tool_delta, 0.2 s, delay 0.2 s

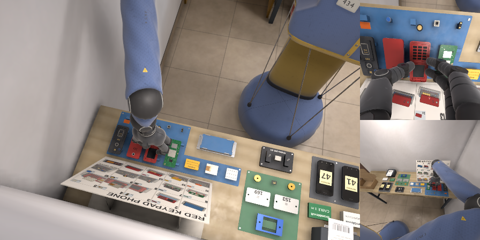R -125 968 297, -1 100 -1, 97 1 -24, 26, tips 0 -25 177, 15 24 178, -15 24 178. Base. Camera 1012, -2 92 38, 100 3 0

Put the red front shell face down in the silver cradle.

R515543458515479466485t500509497i500494498m500494498
